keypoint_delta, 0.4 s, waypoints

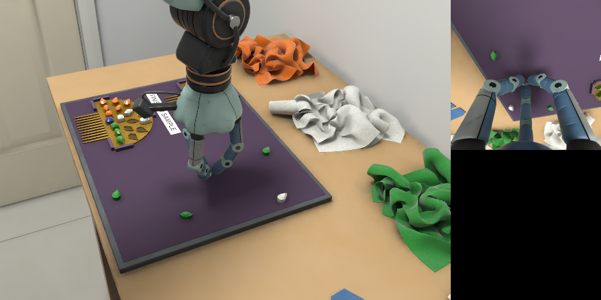R -11 477 542, 0 100 0, 36 0 93, 9, tips 0 -12 146, 11 6 146, -11 6 147. Base. Camera 1335, 2 63 77, 100 -3 0

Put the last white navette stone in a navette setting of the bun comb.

R454498555494500513504500485t500502499i497498499m503498499
